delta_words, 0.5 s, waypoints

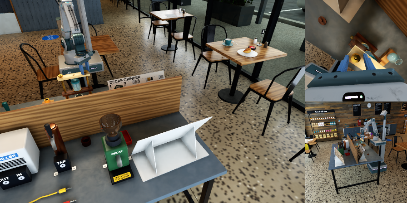R -473 637 1257, 0 100 0, -41 0 -91, 44. Base. Camera 949, 0 58 81, 100 1 0

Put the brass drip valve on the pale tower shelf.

R left 25 up 30 away 13 tipnear 1 cw 3 tipright 1 B500500500
